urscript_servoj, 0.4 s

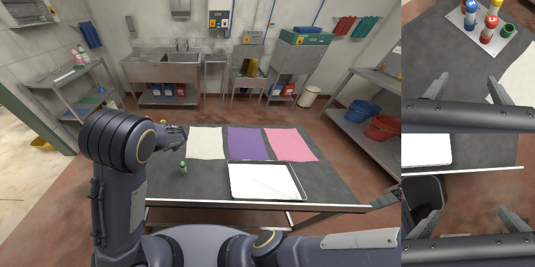R joints 55 -5 -8 87 -10 81 -63, 182 -567 293, 0 0 -100, 0 -100 0, 110. L joints -48 41 -39 106 -48 31 92, 535 171 139, 47 35 -81, 60 -80 1, 73. Torso joints 512. Base. Head 0 45. Camera 53 -1 709, 71 0 -70, 0 -100 0
servoj([0.9643, -0.0946, -0.1358, 1.5170, -0.1716, 1.4066, -1.0999]) # right
rq_move(0) # right
servoj([-0.8341, 0.7175, -0.6760, 1.8528, -0.8405, 0.5431, 1.6117]) # left
rq_move(87) # left
set_torso([0.512])
set_base([0.000, 0.000, 0.0000])
set_head([0.0005, 0.7800])

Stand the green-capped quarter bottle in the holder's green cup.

servoj([-1.0221, 0.6866, -0.6264, 1.9539, -0.7198, 0.6902, 1.7554]) # left
set_base([0.000, 0.000, -0.0001])
set_head([-0.0017, 0.7800])
